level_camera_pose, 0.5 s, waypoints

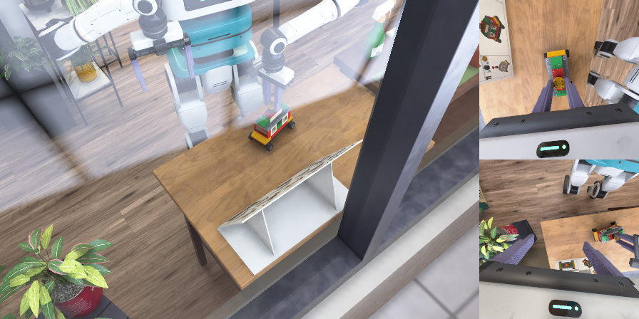R -247 843 909, 0 100 0, 94 0 34, 128. L 58 1062 1008, 0 100 -1, -76 1 65, 30. Base. Camera 1215, -4 81 59, 100 5 0
R438711477500600500594500534128 L515765502500600499424501565030 B500500500

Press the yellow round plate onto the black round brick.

L515767502500600500424500565020
